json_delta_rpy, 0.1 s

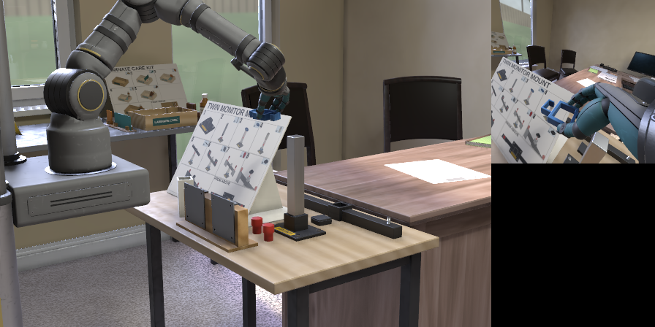R 501 -60 287, -1 58 -81, 97 21 14, 36, tips 13 15 105, 20 63 105, 5 63 105. Base. Camera -382 -1373 514, 52 83 -22, 85 -53 -2

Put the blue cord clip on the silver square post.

{"arm": {"position": {"x": 7.1, "y": -18.4, "z": -4.2}, "rotation": {"roll": 0.9, "pitch": 0.5, "yaw": -2.0}, "grip": 0.26, "thumb": {"thumb_x": 0.0, "thumb_y": 3.0, "thumb_z": -2.0}, "index": {"index_x": 0.0, "index_y": -2.0, "index_z": -1.0}, "middle": {"middle_x": 0.4, "middle_y": -2.1, "middle_z": -1.9}}}
